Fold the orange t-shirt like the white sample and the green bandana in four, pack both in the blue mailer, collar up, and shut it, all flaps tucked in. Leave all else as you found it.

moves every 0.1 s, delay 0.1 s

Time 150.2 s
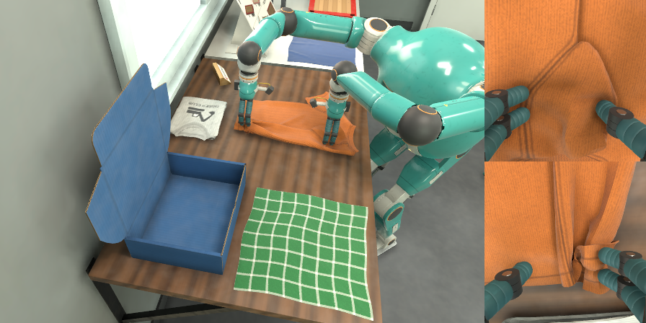C546 R510692496500600500480500402063t500459646i512540647m488539646e543640562 L580698479500600502520498598066t500539645i512457647m488457647e608632410

R502498513 L501502502500500500500i500495500
R502498513 L501502502t500505500i500494500m500493500
R502498513 L501502502t500505500m500495500
R502497512 L500502502500500500500t500507500i500494500m500494500
R502497513 L500502502t500507500
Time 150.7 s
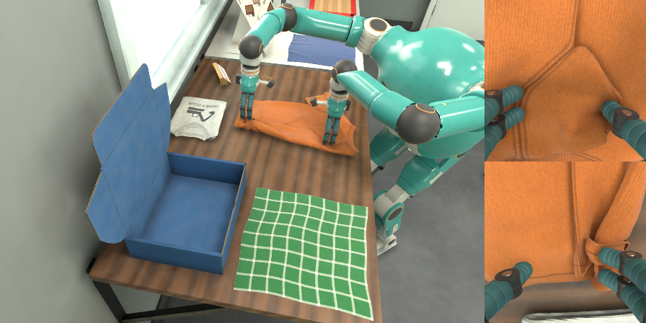C546 R511691503500600500480500402063t500459646i512540647m488539646e544640569 L580698480500600501520499598077t500545645i512451647m488451647e607631411

R502497513 L501502502t500508500i500494500m500493500
R502497513 L501502503500500499500t500503500
R503498512 L501502503t500503500i500494499m500494499
R502498511 L501502502499500500500t500501500
R502498509 L501501502i500498500
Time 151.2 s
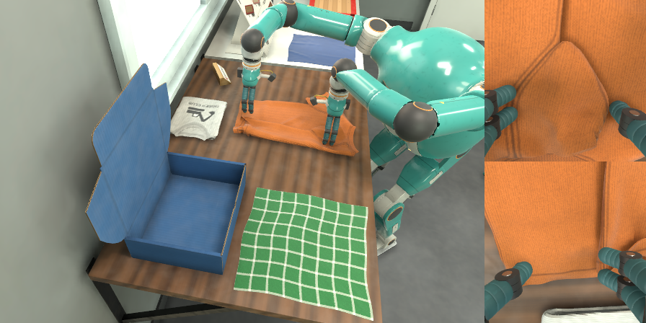C546 R513689510500600500480500402063t500459646i512540647m488539646e545639576 L580699481500600500520500598091t500552645i512445646m488445646e606631413

R501499507 Lm500499500
R500500504 Lt500499500i500501501m500501501
R500500502 Lt500494500i500507501m500507501
L500501500t500486500i500513501m500513501
Lt500478498i500520500m500519500
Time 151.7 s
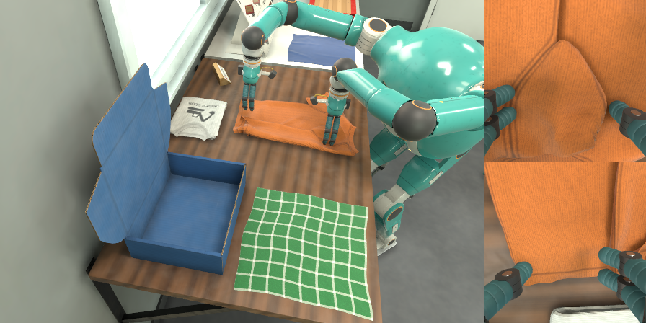C546 R513689513500600500480500402063t500459646i512540647m488539646e546638579 L580699482500600499520501598087t500550645i512445647m488446646e606631413

Lt500479498i500519500m500518500
Lt500490499i500511500m500511500
Lt500491499i500513499m500513499
hold
Lt500497500i500508499
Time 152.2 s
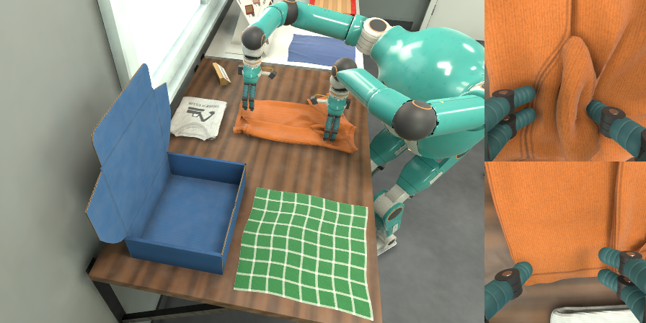C546 R513689513500600500480500402063t500459646i512540647m488539646e546638579 L580699482500600499520501598045t500527644i512466646m488466646e606631413

Lt500499501i500504500m500505500
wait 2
Li500502500
R500498500t500501500i500499500m500499500 L500499500
R501494502 L500494500t500501500
R502489504t500502500 L499488500m500500501
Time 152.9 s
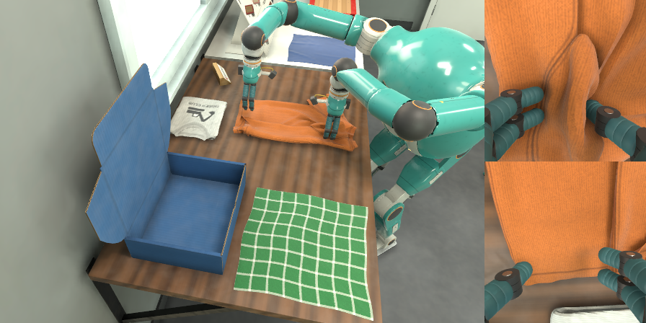C546 R513688513500600500480500402063t500459646i512539647m488539646e546638579 L580698482500600500520500598036t500525645i512472646m488472646e606631413

R503485505t500511498i500492499m500492499 L499481500i500500501
R503483505t500504500i500495500m500495500e503491504 L499477500500499500500t500501501i500499501m500499501
R504483505t500510498i500492499m500492499e503491504 L498477499500497500500t500509501i500492501m500492500
R504484504t500500501i500499501m500499501e503491503 L496478498500496500500t500507501i500495500m500495500
R505486503t500504500i500497500m500497500e502493502 L493478498500495500500t500515500i500487500m500487500
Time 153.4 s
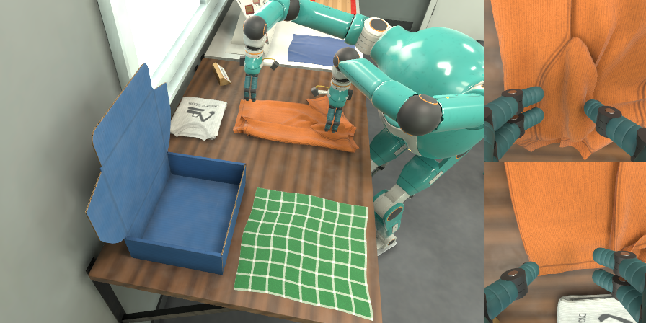C546 R515681515500600500480500402050t500467645i512533646m488533646e547635581 L580689482500600500518500598041t500528646i512471647m488471647e607626413

R506487502t500499501i500499501m500499501 L491478497500495500500t500505500i500497500m500497500
R507487502t500504500i500497500m500497500 L489478497500495500500t500511500i500490500m500490500
R508488501t500501500i500499500m500499500 L488480496500495500500t500504500i500496500m500496500
R508490501t500505499i500496499m500496499 L486480495500495500500t500504500m500496500
R507492500500500499500t500501500i500498500m500498500 L485482495500495500500t500500499i500500499m500500499
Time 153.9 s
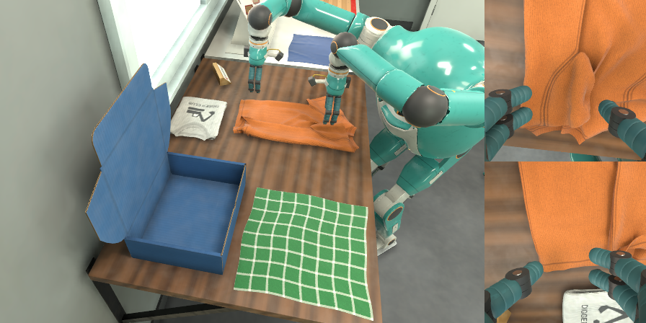C546 R518673516500600500480500402043t500470645i512531647m488530647e549632582 L575677480500600500509500600067t500542646i512459647m488459647e609621414

R506494499t500504500i500496500m500497500 L488486496500496500500t500499500m500501500
R504496499t500499501i500499501m500499501 L491491498500497500500t500499500
L496496499
Ri500501500
R500500500 Li500500501
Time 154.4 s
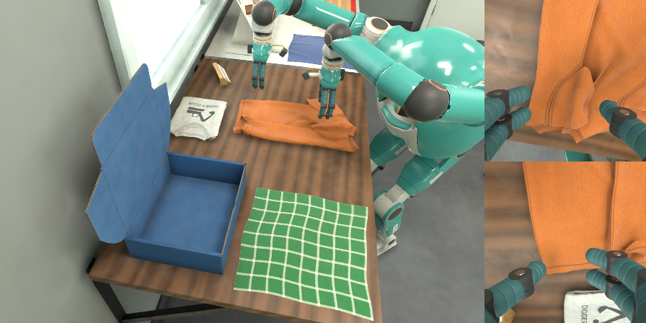C546 R521671516500600500480500402038t500472645i512528647m488528647e549631582 L569671478500600500502500600066t500542646i512459646m488459647e609618416

Rt500499500
B500501499
B500503495
B500506488
B500509480
B500513473
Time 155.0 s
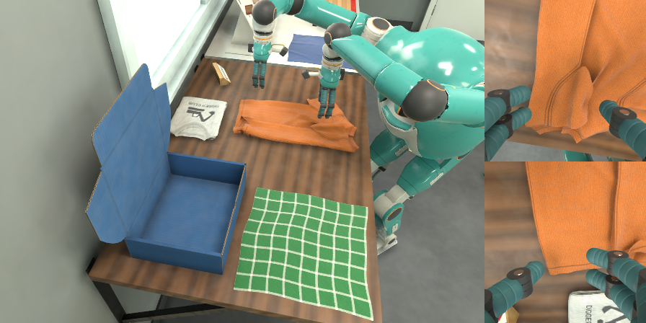C546 R522671518500600500478500403040t500471646i512528647m488528647e551631583 L569671479500600500505500600066t500542646i512459647m488459647e608618416

B501517466
B501520459
B501523453
B501525448
B502528442
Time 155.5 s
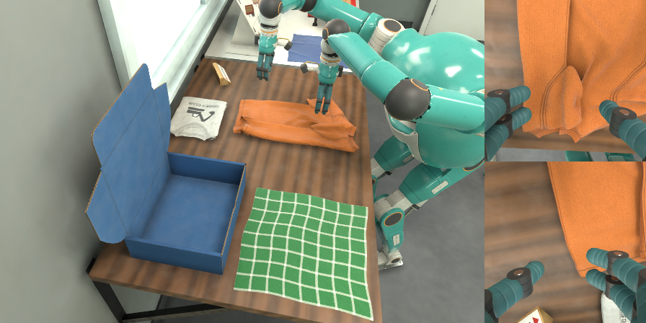C546 R529671533500600500461500408040t500471646i512528647m488528647e569631592 L569671486500600500522500598066t500542646i512459647m488459647e596618417

B502530437
R500500499 B502533433
B502535429
B503536425
B503537423
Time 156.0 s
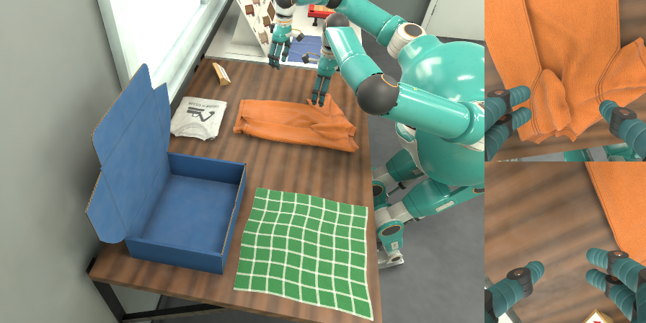C546 R542671549500600500441500419040t500471646i512528647m488528647e592631598 L571671495500600500543500590066t500542646i512459647m488459647e583618421

B503538421
B503539420
B503539419
B503539419
B503538420
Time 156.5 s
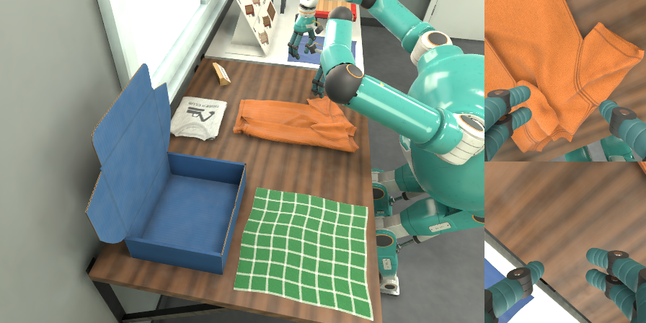C546 R565671566500600500420500440040t500471646i512528647m488528647e626631598 L576671506500600500568500573066t500542646i512459647m488459647e566618432

B503538422
B503537424
B503536426
B503534429
B502532433
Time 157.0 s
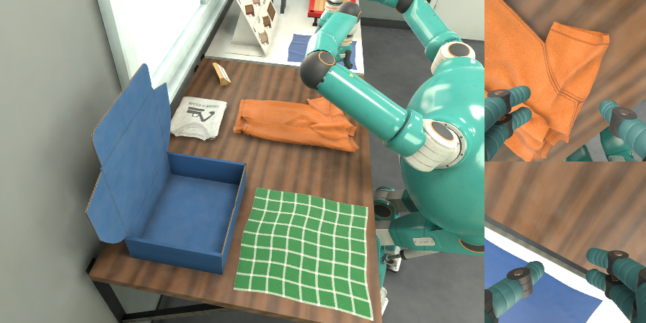C546 R592671576500600500405500468040t500471646i512528647m488528647e664631586 L584671515500600500588500548066t500542646i512459647m488459647e550618450

B502530438
B501527443
B501525449
B501522455
B501519461
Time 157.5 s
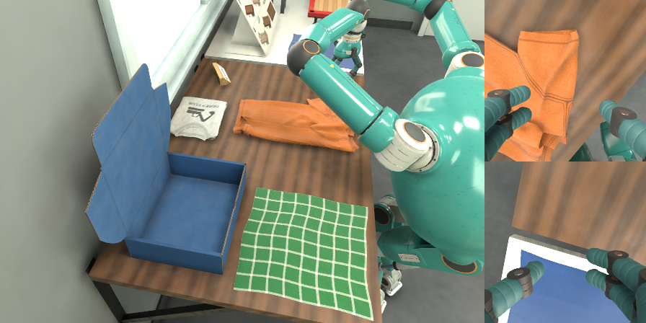C546 R611671578500600500401500486040t500471646i512528647m488528647e681631575 L591671519500600500595500531066t500542646i512459647m488459647e546618461

B501515467
B500512474
B500509482
B500506489
hold
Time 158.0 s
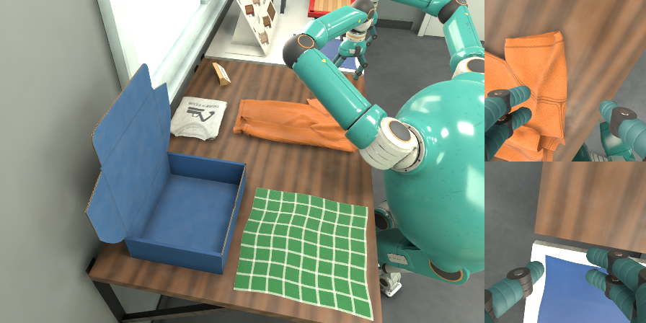C546 R620671577500600500400500497040t500471646i512528647m488528647e691631566 L594671521500600500598500521066t500542646i512459647m488459647e543618468

hold
hold
hold
hold
R498500500500499500500 L497500499500499500500
R496500499500498500500i500499500 L493499497500497500500t500499500
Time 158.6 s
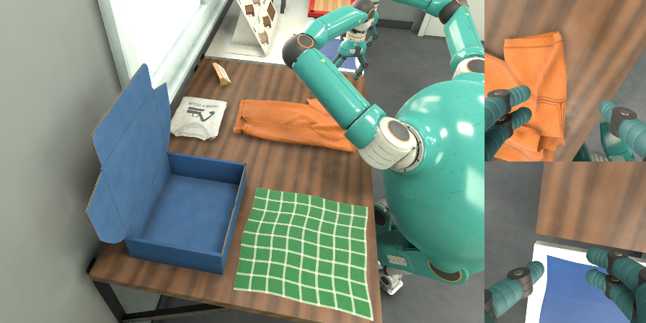C546 R620671577500600500400500497040t500471646i512528647m488528647e691631565 L594671521500600500598500521066t500542646i512459647m488459647e543618469

R493500498500496500500 L486499495500494500500t500496500i500503500m500503500
R489500497500495500500t500501500 L480498493500492500500t500498500m500502500
R486500496500493500500 L474498491500490500500t500493499i500506499m500506499
R484500494500491500500m500499500 L470498490500488500500t500498500i500502500m500502500
R483500493500491500500 L468499490500487500500t500494499i500504499m500504499
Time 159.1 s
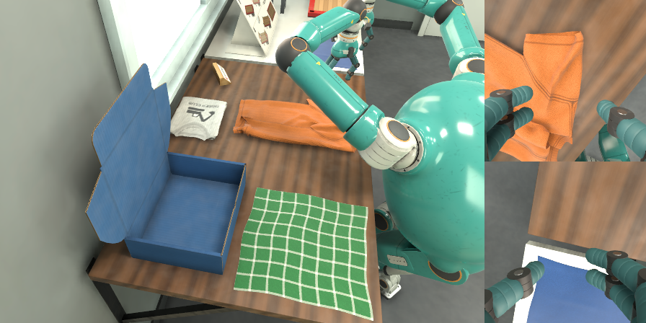C546 R616671576500600499401500489039t500471646i512528647m488528647e687631566 L586670518500600500595500532060t500539646i512462647m488462647e537618463

R482500491500491500500i500499500 L467499491500487500500t500499500i500501500m500501500
R483500490500490500500 L467499493499487500500t500501500
R484500490500490500500t500501500m500499500 L467499494499487500500t500500501
R484500490500491500500 L468499496500486501500t500496500i500503500m500503500e490498482
R484500488501491500500 L468500498500486501500t500498500
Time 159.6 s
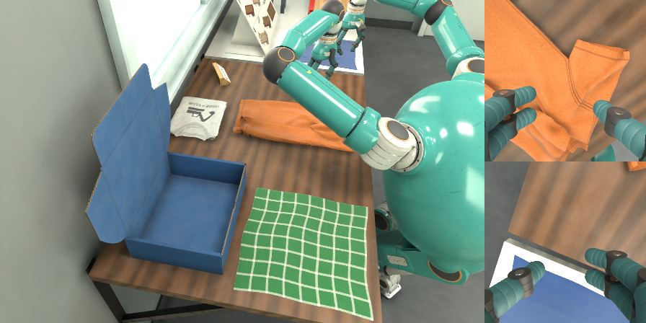C546 R606671571500600499405500470037t500472646i512527647m488527647e676632566 L567669513500600500583500556054t500536646i512464646m488464646e528619450

R485500487501491500500 L468500501500487500500t500493499i500506500m500506500
R486500487500491501500 L468500503500487500500t500499500i500502500m500502500
R486501486500492501500e488498498 L467501505500487500500t500495500i500503500m500503500
R486501484500493500500e486496497 L466502507500488501500t500500501i500501500m500500501
R487502483500493500500 L465503507500488501500t500501500m500501500
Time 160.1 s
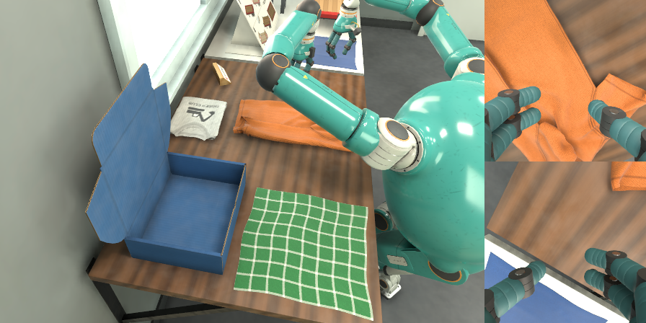C546 R598671564500600500410500456037t500473646i512527647m488526647e670631565 L551669514501600500568500574045t500531645i512469646m488469646e525620446

R487503481500493500500 L464505507500488500500t500501500
R487504480500493500500 L464506508500488500500i500502500m500502500
R486505479499493500500 L465507508500488501500t500498500i500503500m500503500
R487506478499493500500 L466508507501488501500t500494499i500504499m500504499
R488506478500493500500 L467509507501488501500t500497500i500503500m500503500
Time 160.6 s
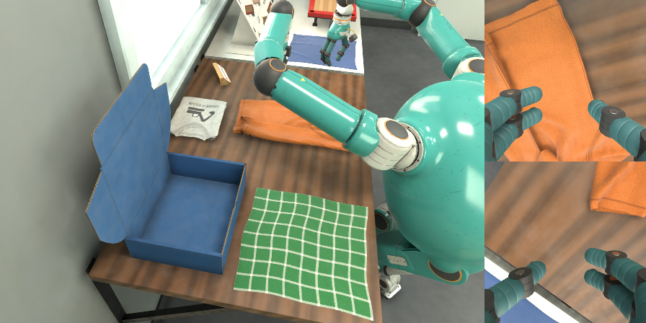C546 R591672554500600500417500444037t500473646i512527647m488526647e662632564 L532672518500600499550500587043t500531645i512471646m488471647e524623445

R488507477500493500500 L470510506500488500500t500493498i500505499m500505499
R488508477500493500500 L474510506500488500500t500500501i500501501m500501501
R488509478500494500500 L477511505500489501500t500496500i500502500m500502500
R488511478500494500500e486502495 L480512504500491501500t500502501i500499501m500499501
R489515477500494500500 L483515503500493500500t500502500
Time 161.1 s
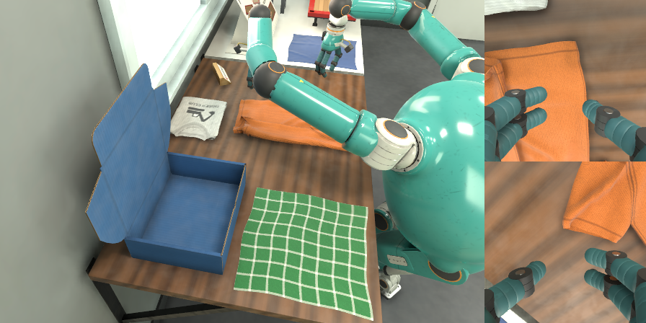C546 R584677541500600500425500434037t500473646i512527647m488526647e652634561 L515678521500600499528501596033t500524645i512475646m488475646e524628449

R490518478500494501500 L486517502501495500500
R492519481499495500500 L489517501501496500500
R494517485499496500500 L491513501500496501500
R495512489500497500500 L495510501
R497507493 L498506500500499500500
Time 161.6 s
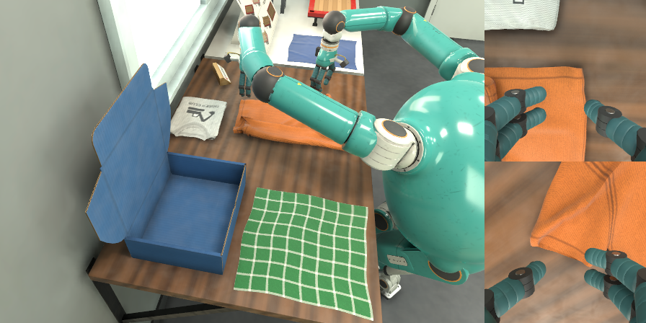C546 R579685531500600500431500427037t500473646i512527647m488526647e647638559 L509686522500600500519500598036t500527645i512474647m488474647e523631449

R498503497 L499503499
hold
R500500500
hold
R500501500i500499500 Li500501500m500501500
R499503501 L501502501
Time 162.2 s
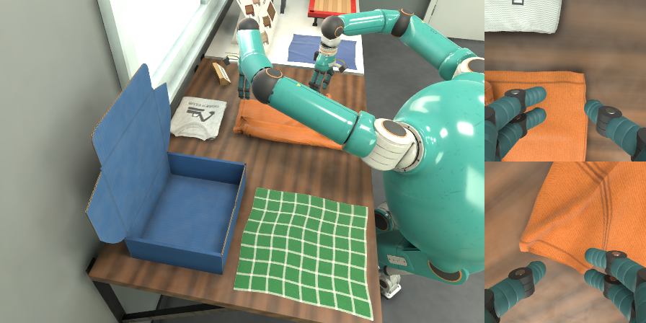C546 R578688529500600500432500426037t500473646i512527647m488526647e646639559 L508688522500600500518500598036t500527645i512474647m488474647e523632449

R498505502 L502505502500499500500
R497508503 L503508502t500496499i500504499m500504499
R497511503t500501500m500498500 L503510502500499500500t500498501i500502500m500502500
R497512502m500499500 L502511502500498500500t500496499i500504499m500504499
R497511502 L502512502t500499500i500501500m500501500
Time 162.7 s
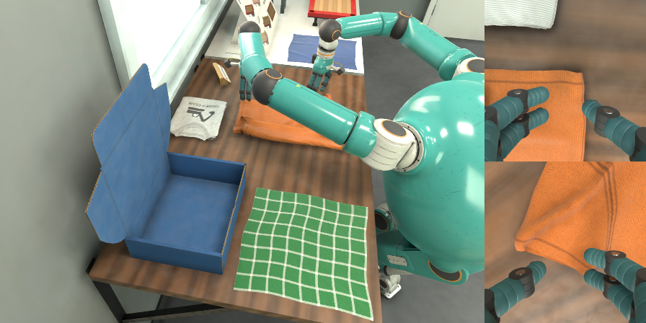C546 R577692531500600500432500426036t500473646i512526647m488525647e645641559 L509691523500600500517500599031t500525645i512477647m488477647e523634450

R498510502 L502511502500499500500
R499510502 L501511501500499500500i500499500m500499500e501500500
R499510501 L500511500e500500499
R500510500 L500511500e499504499
R500508500 L500510500
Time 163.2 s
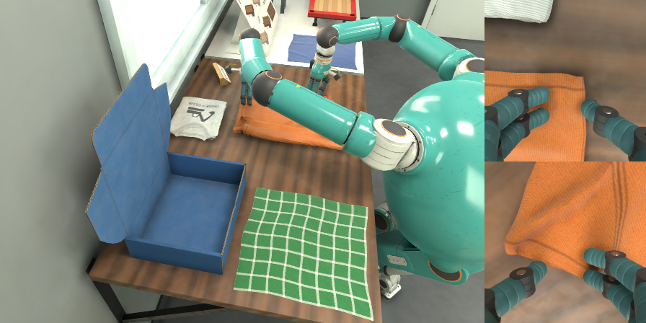C546 R576697531500600500432500426035t500473646i512526647m488525647e645644559 L510697523500600500515500599030t500524645i512477646m488477646e523635451

R500506500 L501507500
R500503500 L500503500
L500502500
Rm500501500 Li500500501
Lm500500501
hold
Rt500504499i500497500m500497500 Lt500497500i500503500m500502500
Rt500513496i500491498m500490498 L500503499t500487496i500510497m500510497
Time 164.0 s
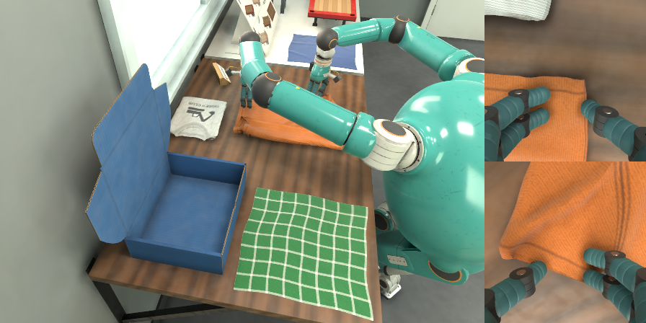C546 R576699531500600500432500426035t500473646i512525646m488525646e645645559 L510699523500600499515501599029t500524645i512477647m488477647e523637451

Rt500524491i500482495m500482495 L500503498t500476490i500519493m500518493
Rt500531485i500475490m500475490 L499502498t500472486i500523491m500523491
R500501500t500524487i500479491m500479491 L499501498t500479489i500519493m500519493
Rt500511496i500488496m500488496 L499500498t500490497i500511497m500511497
Rt500504500i500494499m500494499 L499500498t500492498i500508498m500509498
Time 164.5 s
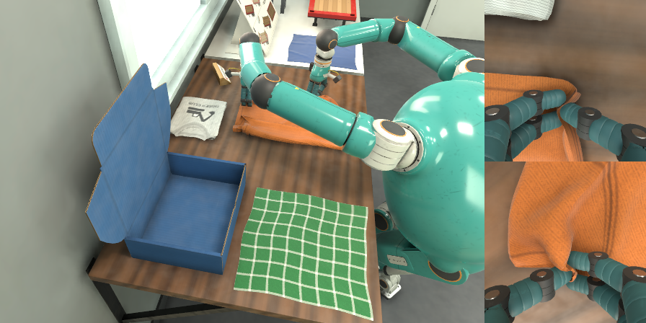C546 R576699531500600500432500426000t500498637i512508641m488507641e645645559 L510700522500600499515501599000t500504638i512493642m488492642e522637450

R500501500t500501502i500496500m500497500 L499501498t500494499i500507498m500507498
Rt500503500i500494499m500494499 L499501498m500508497
Rt500502501i500495499m500495499 L499501497t500496499i500506498m500506498
Rt500506498i500491497m500491497 L500502497t500493497i500509497m500509497
R500501500m500492497 L500502498t500492497
